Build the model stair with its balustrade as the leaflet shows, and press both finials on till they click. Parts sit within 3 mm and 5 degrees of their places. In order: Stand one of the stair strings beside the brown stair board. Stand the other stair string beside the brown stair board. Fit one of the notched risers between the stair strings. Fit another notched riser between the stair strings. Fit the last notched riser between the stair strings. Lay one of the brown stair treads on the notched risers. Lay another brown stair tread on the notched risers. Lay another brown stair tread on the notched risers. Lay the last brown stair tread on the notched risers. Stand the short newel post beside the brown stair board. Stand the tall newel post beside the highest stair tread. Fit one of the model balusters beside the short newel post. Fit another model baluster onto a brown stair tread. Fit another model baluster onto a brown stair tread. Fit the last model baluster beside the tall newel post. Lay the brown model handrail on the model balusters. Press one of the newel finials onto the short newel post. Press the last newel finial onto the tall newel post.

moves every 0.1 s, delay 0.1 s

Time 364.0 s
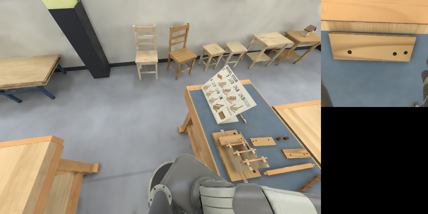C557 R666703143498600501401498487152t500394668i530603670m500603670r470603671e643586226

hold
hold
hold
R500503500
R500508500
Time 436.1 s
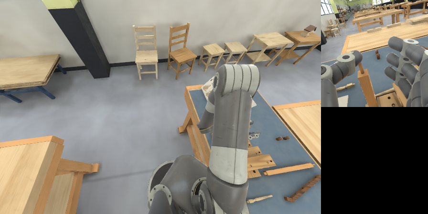C557 R642653313599502490490531405042t500466676i530531678m500531678r470531678e559551304

R515438479520515498500
R515438480520516498500
R514439480520516497500
R512441480519515496500
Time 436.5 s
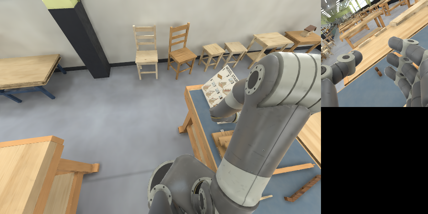C557 R648625303595507469471558424042t500466676i530531678m500531678r470531678e560532280

R511444481519515495500
R510447480520516494500
R510450480521518493500
R510460479522520492500
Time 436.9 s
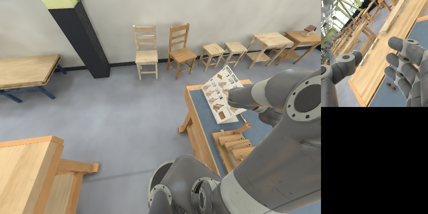C557 R653601294586514451461580454042t500466676i530531678m500531678r470531678e559525262

R510473479522521490500
R509487481522521489500
R508498481522521489500
R507505482521522488500
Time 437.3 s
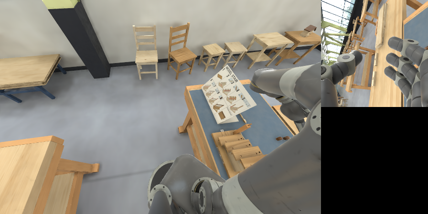C557 R656591284570524432465594497042t500466676i530531678m500531678r470531678e561525261

R506509483520522488500
R506510486519521488500
R505509488518520488500
R505508489518521488500
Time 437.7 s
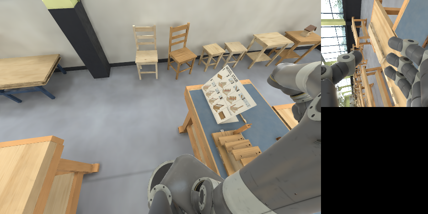C557 R659595277551535421489593535042t500466676i530531678m500531678r470531678e566527265

R505509489517522487500
R506509490516522487500
R506508492516522487500
R507507493516523486500
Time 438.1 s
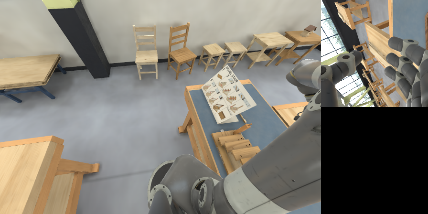C557 R661599272532548418522580555042t500466676i530531678m500531678r470531678e571529268

R507508494515523486500
R508507495514523486500
R509506496513524487500e517505501
R510505497512523487500
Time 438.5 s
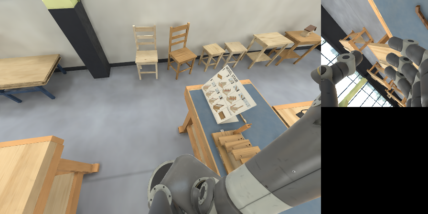C557 R663603270514561422559558556042t500466676i530531678m500531678r470531678e578531270

R511505498511522487500
R511504499511523487500
R513504499512525487500
R515504498511526486500
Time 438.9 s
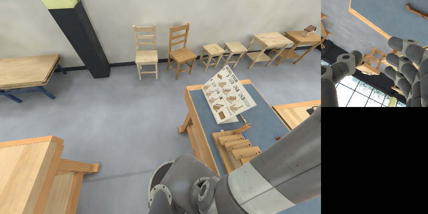C557 R668605270500572431586535537042t500466676i530531678m500531678r470531678e585534271

R517506498510526486500
R517513499510527487500
R519522499510527487500
R521534498510526487500
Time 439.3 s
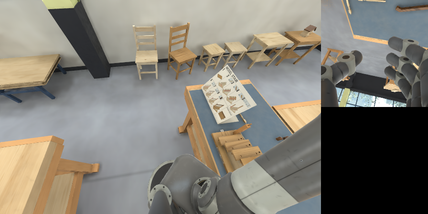C557 R675610270490583445599513501042t500466676i530531678m500531678r470531678e593538271

R521544498510526488500
R520550498509525489500
R520553498508524489500
R522557497508524489500
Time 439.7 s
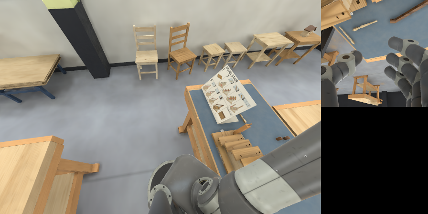C557 R684630269486591461593498462042t500466676i530531678m500531678r470531678e603544272

R524560496508525490500
R525561495509526490500
R526560494509526489500
R527558492508526489500
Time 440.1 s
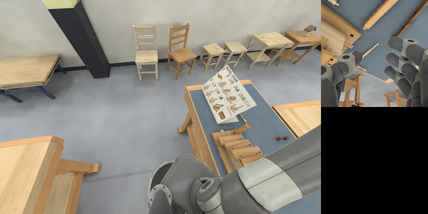C557 R695657268487596477570492429042t500466676i530531678m500531678r470531678e615555272

R527556491508526490500
R527554491509525491500
R525551491508523492500
R521543491507519493500
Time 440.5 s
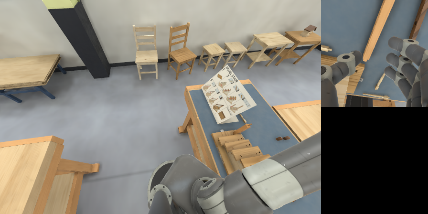C557 R707681265492599492535495407042t500466676i530531678m500531678r470531678e626568270

R516535494505514494500
R510527496503509495500
R506522497502506496500
R503514498
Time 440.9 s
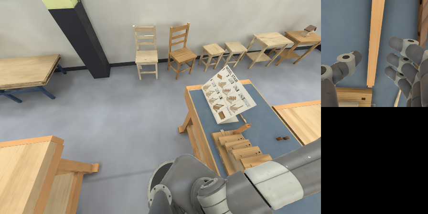C557 R714696262498600499516499401042t500466676i530531678m500531678r470531678e632575268

R500507500501500499500
R500502501
hold
hold
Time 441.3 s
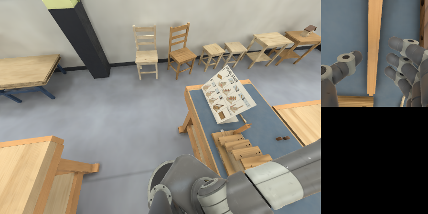C557 R715699262500600500514500401042t500466676i530531678m500531678r470531678e632576268

R499504500
R499507500
R500512500
R500515500
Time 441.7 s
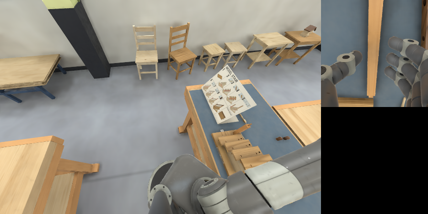C557 R715702262500600500514500401042t500466676i530531678m500531678r470531678e633577268

R500515500
R500513500
R500512500
R500512500
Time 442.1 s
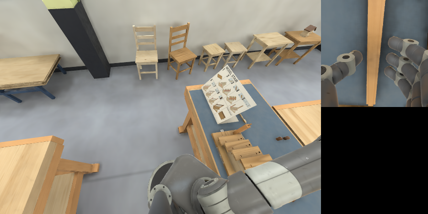C557 R715708262499600500514500401042t500466676i530531678m500531678r470531678e635581268

R500508500
R499505500
hold
hold
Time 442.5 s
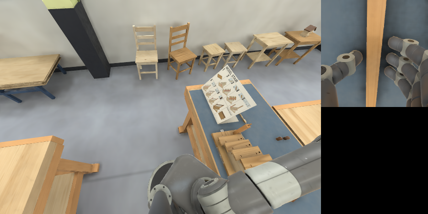C557 R715711262500600500514500401042t500466676i530531678m500531678r470531678e636583268

R500500500
Rt500505500i500495500m500495500r500495500
hold
Rt500505500r500495500
Rt500505500i500495500m500495500r500495500
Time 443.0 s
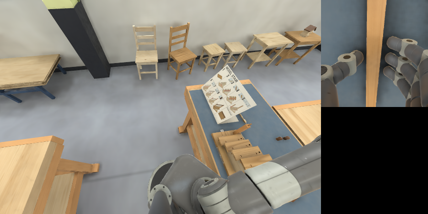C557 R715711262500600500514500401034t500470676i530527678m500528678r470528678e635583268

Rt500505500i500495500m500495500r500495500
Rt500505500i500495500r500495500
Rt500505500i500495500m500495500r500495500
Rt500501500i500495500m500495500r500495500
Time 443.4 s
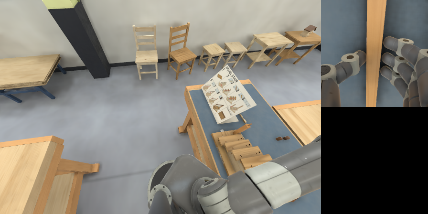C557 R715711262500600500514500401025t500475676i530522678m500523678r470522678e635583268

Rt500499500i500495500r500495500
Rt500501500i500499500m500501500r500499500
Rt500513496i500496498m500496498r500496498
Rt500524490i500491496m500490496r500491496
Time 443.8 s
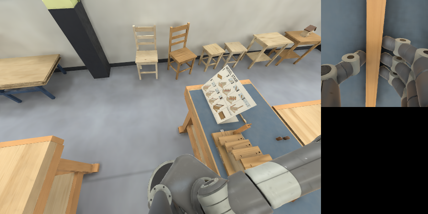C557 R715711262500600500514500401021t500475676i530519678m500520678r470519678e635583268

Rt500530486i500486494m500485494r500486494
Ri500485494r500485494
Rr500484494
Rt500527488
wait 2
R500495500
R500490499
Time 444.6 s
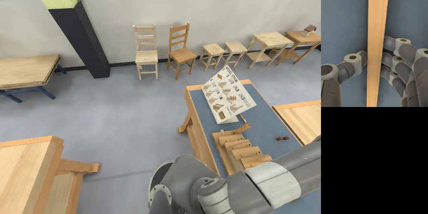C557 R714711262500600500514500401018t500478675i530519678m500519677r470519678e635583268

R497482498500499501500
R494474497501497502500
R488465494503494504500
R479461490505492507500
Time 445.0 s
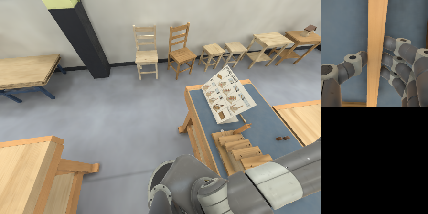C557 R712702261498600502518502402018t500478675i530519678m500519677r470519678e632575266

R473461489508489509500
R470463488510487510500
R467462488512485510500
R464462489514484510500
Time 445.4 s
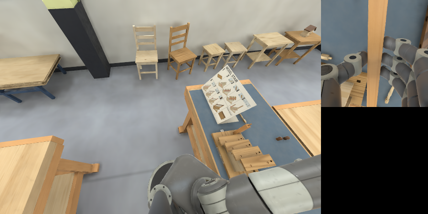C557 R700685256484598512534517407018t500478675i530519678m500519677r470519678e628561255

R465466492516484509500
R467472494517485508500
R468478496518486506500
R470483498520486505500
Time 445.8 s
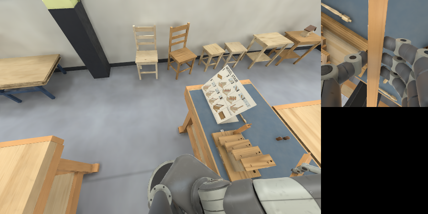C557 R685671254469591529551541424018t500478675i530519678m500519677r470519678e623553242

R472487499521487503500
R474489500522488501500
R475487502522489499500
R477486502522491498500
